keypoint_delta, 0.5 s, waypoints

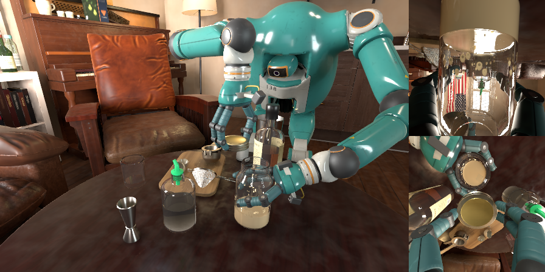R 74 198 501, 1 100 0, -82 1 -57, 63, tips 0 -41 145, 12 39 146, -12 40 147. L 90 316 451, -93 37 7, -8 0 -100, 77, tips 0 45 146, 12 -39 147, -12 -59 148. Camera 402, 0 35 94, 100 1 0

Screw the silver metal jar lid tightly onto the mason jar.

R518503478488500492512499509t500534490i500472494m500472494 L500500499502500522499500478t500487499i500515498m500510500
